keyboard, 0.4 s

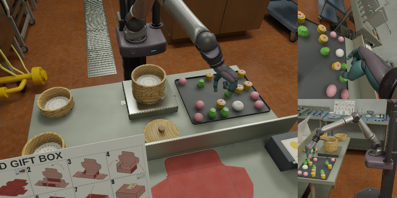R 318 675 692, -4 99 -15, 95 -1 -30, 30, tips 15 15 125, 15 78 126, 6 44 74, -10 40 66, -22 39 60. Base. Camera 775, 0 72 69, 100 0 0

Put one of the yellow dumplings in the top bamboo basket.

> d2 f15
